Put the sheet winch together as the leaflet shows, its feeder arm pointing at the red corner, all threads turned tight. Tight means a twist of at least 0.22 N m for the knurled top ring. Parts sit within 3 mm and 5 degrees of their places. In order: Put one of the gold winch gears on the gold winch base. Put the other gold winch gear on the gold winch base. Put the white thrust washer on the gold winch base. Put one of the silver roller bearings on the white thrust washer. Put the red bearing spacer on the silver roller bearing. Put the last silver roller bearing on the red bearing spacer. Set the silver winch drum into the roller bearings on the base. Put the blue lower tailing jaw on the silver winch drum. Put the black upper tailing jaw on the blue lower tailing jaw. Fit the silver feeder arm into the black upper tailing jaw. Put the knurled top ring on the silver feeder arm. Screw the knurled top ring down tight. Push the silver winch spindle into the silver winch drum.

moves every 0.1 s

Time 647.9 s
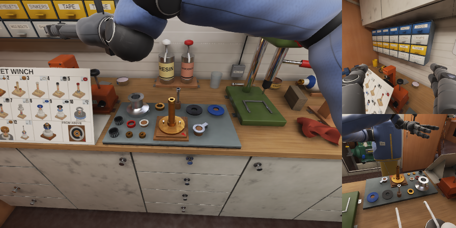C539 R442521375438507578578502562152t500408677i515590678m485590678e593516358

R498501499t500501500i500499500m500499500
R498504498499502499500t500509500i500491500m500491500
R499509497496505497500t500512500i500488500m500488500e484464492
R499513495495507496500t500511499i500489499m500489499e477443484
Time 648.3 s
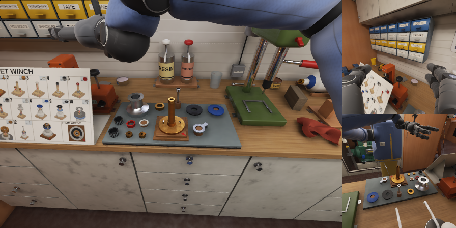C539 R442523374442511580581502559138t500419677i515579679m485579679e589509356

R499515495494509495500t500508499i500490499m500490499e471435479
R500515496493510495500t500506500i500489500m500489500e468431473
R501516497492510495500t500506500i500488500m500488500e467431467
R501517497492511495500t500506500i500488500m500488500e466436465
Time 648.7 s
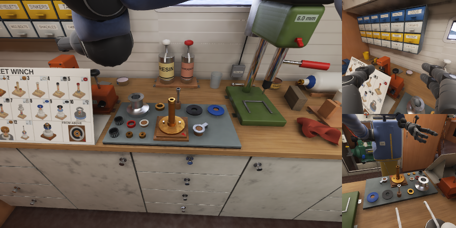C539 R443531374454523586588503547116t500427677i515566678m485566678e576481345

R501518496491511495500t500507500i500488500m500488500e464446465
R501519496490512494500t500508500i500488500m500488500e463453465
R501523496487514494500t500509500i500488500m500488500e458455462
R501527495486516495500t500509500i500488500m500488500e455458460
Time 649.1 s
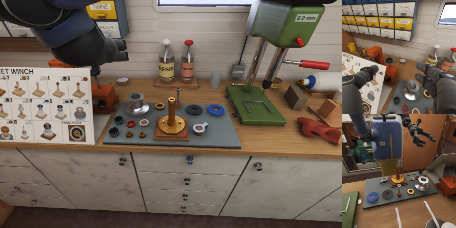C539 R445541373473539588596502529091t500437677i515551678m485551678e559459329

R502528495485517495500t500509500i500488500m500488500e456465461
R502528495485517496500t500510500i500488500m500488500e460473465
R502528496485516497500t500510500i500488500m500488500e464479469
R503528496484516498500t500511500i500488500m500488500e468483472
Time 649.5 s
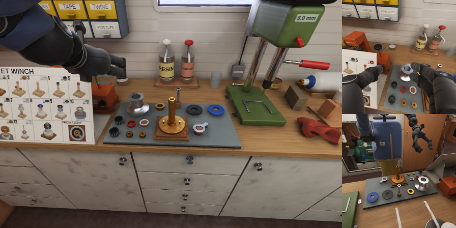C539 R447554371497558581600501503065t500449677i515537678m485537678e540445313

R503528496484516500500t500512500i500488500m500488500e471487476
R503528497485516501500t500512500i500495500m500495500e476496487
R503528497485516501500t500512500i500496500m500496500e484508506
R504528498485516502500t500512500e492517520
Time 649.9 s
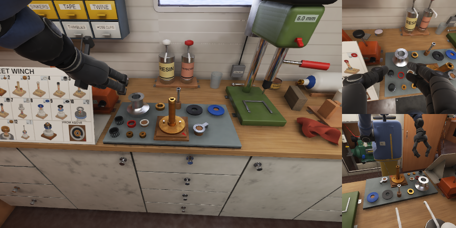C539 R449566370514575565598501478042t500464677i515528678m485528678e529444308

R504528498485516503500t500502499i500496499m500496499e497520526
R504528497485516504500t500510497i500490498m500490498e499517522
R504528497486516505500t500502500i500499500m500499500e501516520
R504528497487516506500t500511498i500495499m500495499e507520525
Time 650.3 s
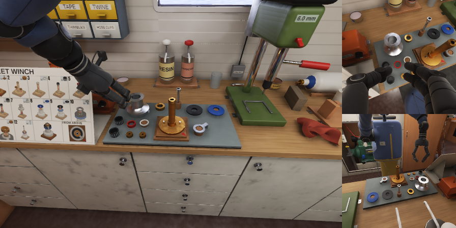C539 R451579368522588542589500455029t500471676i515523677m485523677e528452317

R505529497487516507500t500500501i500505501m500505501
R506529498487516507500t500499501
R505529498488515508500
R505529497489515509500
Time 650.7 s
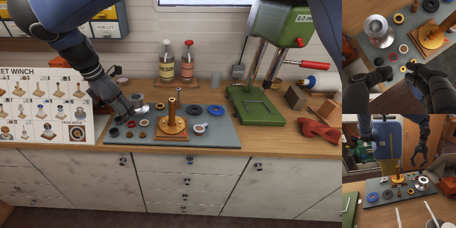C539 R453592367518596520576499435032t500472676i515527678m485527678e535464331

R506529497489516510500
R506528498490515510500
R505525498492514509500
R504521498493511508500
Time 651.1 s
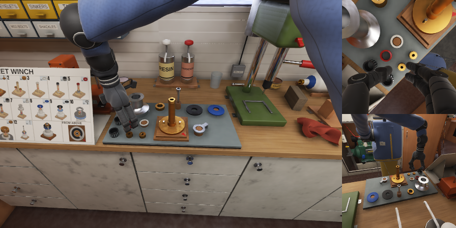C539 R455604365507600503559498420033t500472676i515527678m485527678e549478344

R502517498495508507500
R501512499497506505500e517514509
hold
hold
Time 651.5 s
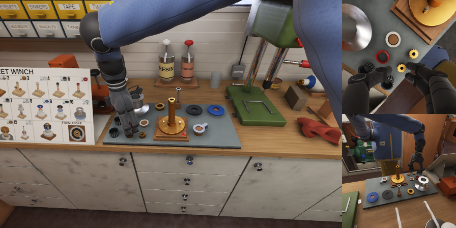C539 R455608365501600498554498416033t500472676i515527678m485527678e556485349

R500500498500500500500
R500501499
R499501499
R499502496
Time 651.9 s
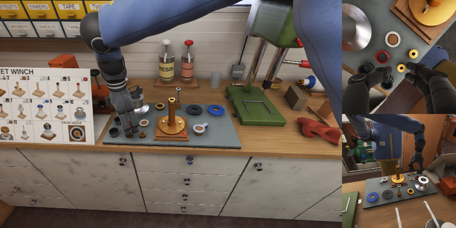C539 R455608365501600498554498416033t500472676i515527678m485527678e556485349

R498503494
R498504495
R498504496
R499505497
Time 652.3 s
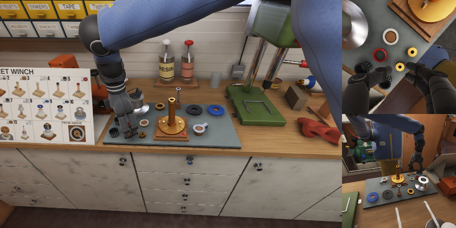C539 R455610363501600498554498416033t500472676i515527678m485527678e556486349

R500506498
R500507499
R499506499
R499506499
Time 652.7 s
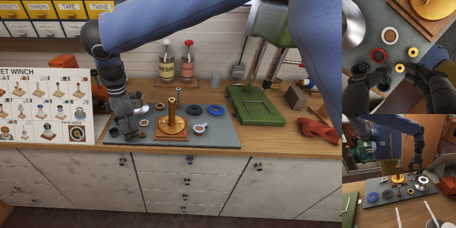C539 R455612363501600498554498416033t500472676i515527678m485527678e556487350

R500506499
R500506499
R499505499
R499504499
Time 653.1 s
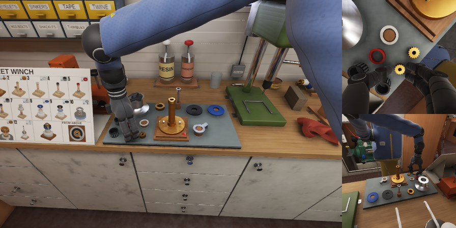C539 R455614363501600498554498416032t500472676i515527678m485527678e555489351

R500505500
R500500499
hold
R499501499
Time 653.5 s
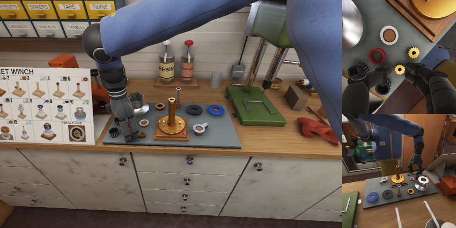C539 R455614363501600498554498416033t500472676i515527678m485527678e556489351

hold
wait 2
Rt500504500i500495500m500495500
hold
Rt500505500
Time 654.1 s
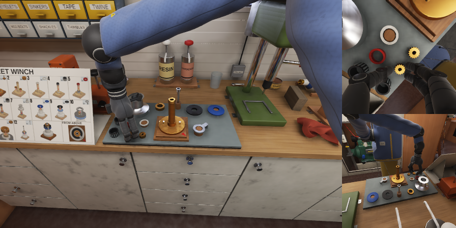C539 R455614363501600498554498416027t500474676i515524678m485524678e555489351

Rt500504500i500495500m500495500
Rt500504500
Rt500504500i500495500m500495500
Rt500499500i500501500m500495500
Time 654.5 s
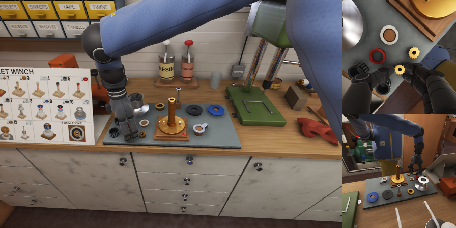C539 R455614363501600498554498416019t500478677i515521678m485519678e555489351

Rt500499500m500495500
Rm500495500
Rm500495500
Rt500505499i500495499m500497499
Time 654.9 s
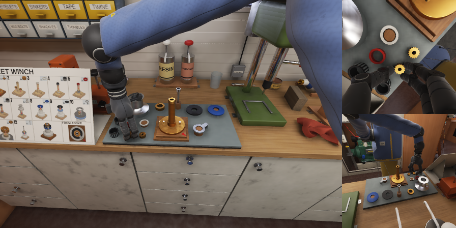C539 R455614363501600498554498416018t500477677i515522678m485514678e555489351

Rt500511496i500491497m500495497
Rt500509497i500493498m500497498
Rt500509497i500493498m500496498
Ri500492498m500495498
